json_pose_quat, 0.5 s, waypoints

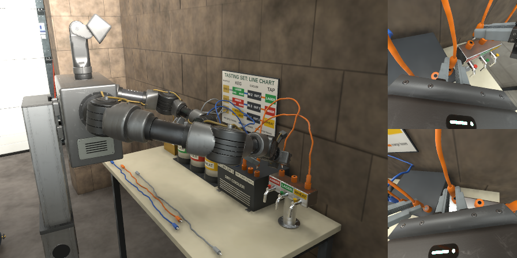R 754 -286 258, 74 42 -53, 49 -87 0, 15. L 698 -186 229, 74 -41 -53, -49 -87 0, 15. Base. Camera -73 -1210 785, 40 86 -30, 90 -43 -2
{"right": {"position": [0.754, -0.286, 0.258], "rotation": [0.124, -0.846, -0.221, -0.469], "gripper": 0.015}, "left": {"position": [0.698, -0.186, 0.229], "rotation": [0.123, 0.847, -0.219, 0.469], "gripper": 0.015}, "base": [0.000, 0.000, 0.000]}

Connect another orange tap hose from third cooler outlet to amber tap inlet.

{"right": {"position": [0.752, -0.285, 0.218], "gripper": 0.000}, "left": {"position": [0.698, -0.186, 0.189], "rotation": [0.123, 0.846, -0.219, 0.469], "gripper": 0.000}}
